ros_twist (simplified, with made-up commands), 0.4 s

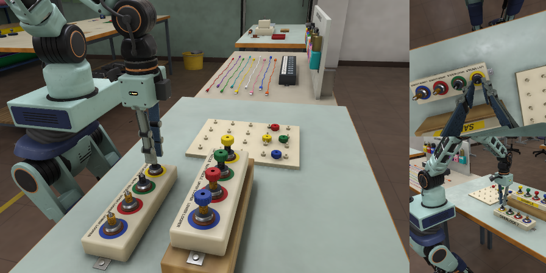R 385 -202 950, 1 0 -100, -1 100 0, 21. Base. Camera 661 -720 1277, -26 85 -46, 96 27 -3

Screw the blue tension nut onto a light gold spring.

twist: {linear: {x: 0.092, y: 0.058, z: 0.173}, angular: {x: 0.00, y: -0.01, z: -0.02}}
gripper: {position: 0.037}
cmd_vel: {linear: {x: 0.000, y: 0.000}, angular: {z: 0.000}}
